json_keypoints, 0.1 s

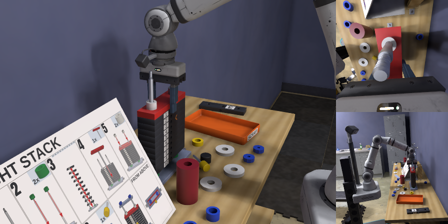R 548 -88 1012, 0 0 -100, 97 -26 0, 50. Camera 347 801 1378, 19 -90 -39, -98 -21 0
{"arm": {"points": [548.4, -87.4, 1131.9, 514.7, -78.9, 1011.9, 582.1, -97.0, 1012.0]}}

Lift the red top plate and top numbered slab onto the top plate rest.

{"arm": {"points": [548.6, -87.4, 1132.7, 519.7, -80.2, 1012.7, 577.6, -95.7, 1012.7]}}
